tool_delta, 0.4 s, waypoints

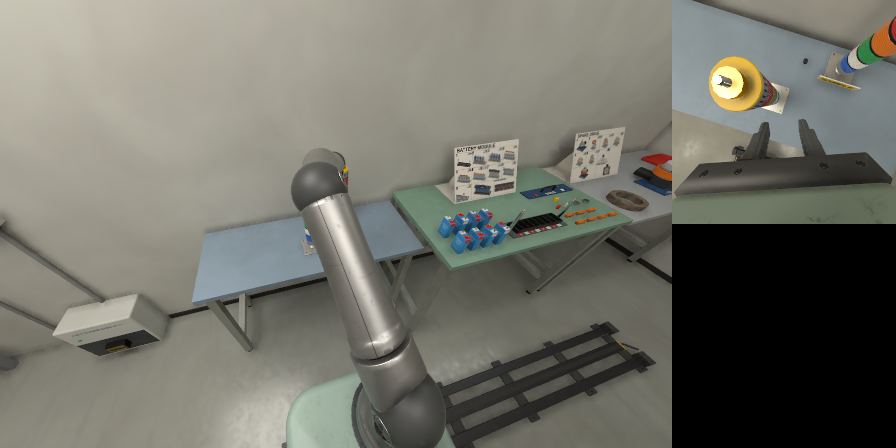R -46 577 710, -17 96 21, 79 0 62, 41. Base. Camera 1590, 0 69 72, 100 0 0

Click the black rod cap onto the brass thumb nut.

R530558629497540506500 B500500500
